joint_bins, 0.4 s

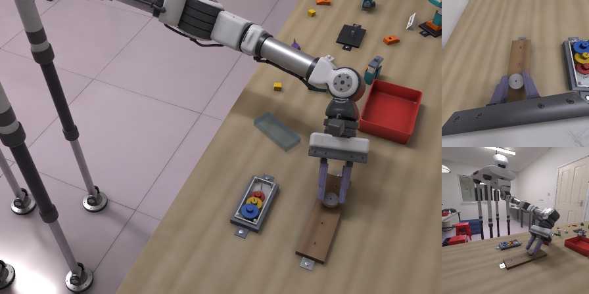R joints -2 66 66 47 79 68 69, 843 -393 42, -13 -73 -67, -98 17 0, 30. Torso joints 641. Camera 613 -969 835, 1 67 -75, 100 -1 1

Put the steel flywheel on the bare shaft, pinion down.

126 130 128 133 128 129 123 0 128
